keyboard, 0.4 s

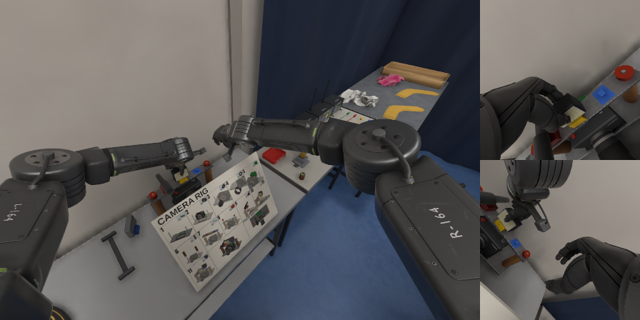R -54 450 532, 4 93 36, -74 -21 63, 40, tips 13 13 105, 20 66 105, 5 66 106, -8 34 56, -18 33 50. L -240 569 520, -3 100 -1, 66 1 -75, 19, tips 12 -22 104, 20 -54 105, 7 -55 105, -9 -36 47, -18 -35 43. Base. Camera 1554, 0 70 72, 100 0 0

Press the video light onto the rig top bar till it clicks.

L> e1 z5 thumb -4 32 15 index 3 -17 6 middle 1 -18 8
